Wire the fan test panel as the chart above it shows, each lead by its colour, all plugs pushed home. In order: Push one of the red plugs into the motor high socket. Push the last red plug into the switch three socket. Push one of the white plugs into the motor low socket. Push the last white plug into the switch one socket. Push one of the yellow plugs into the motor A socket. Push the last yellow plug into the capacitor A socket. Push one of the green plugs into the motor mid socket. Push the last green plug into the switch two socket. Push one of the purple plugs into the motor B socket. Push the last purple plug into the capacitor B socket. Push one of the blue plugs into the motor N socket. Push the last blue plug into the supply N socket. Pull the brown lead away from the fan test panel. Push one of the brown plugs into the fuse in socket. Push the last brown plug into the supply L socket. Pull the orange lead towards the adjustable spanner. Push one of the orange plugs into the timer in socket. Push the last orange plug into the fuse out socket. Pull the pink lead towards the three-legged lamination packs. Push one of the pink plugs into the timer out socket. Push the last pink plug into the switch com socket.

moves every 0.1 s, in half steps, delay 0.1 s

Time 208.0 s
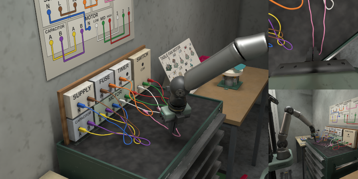C525 R533682530491597524594500534002e611577493

R476506408500528500500
R477508410498526501500
R480510421498522501500
R484514435500516500500
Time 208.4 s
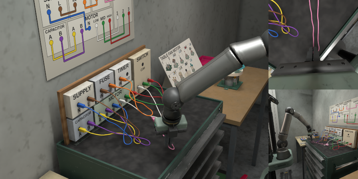C525 R527683510497597526599500513002e606578490

R488512453500510500500e476508500
R492508468500506500520
R496504486
hold
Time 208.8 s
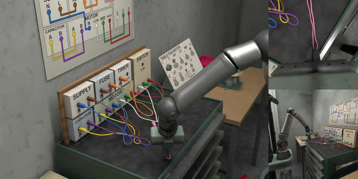C525 R524685499499596526600500504017e601579489

R500500500
hold
hold
hold
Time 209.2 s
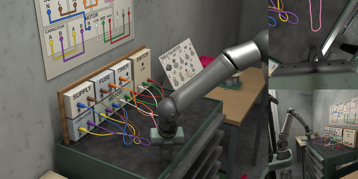C525 R524685498499597526600500504022e601579489

R500478504
R500456515
R500452548507498501500
R499460581513494501500
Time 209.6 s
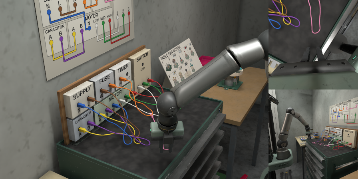C525 R524679501499596527600500504022e603578489

R500472601516490502500
R502482611517490503500
R502486611517492503500
R502486611519492503500
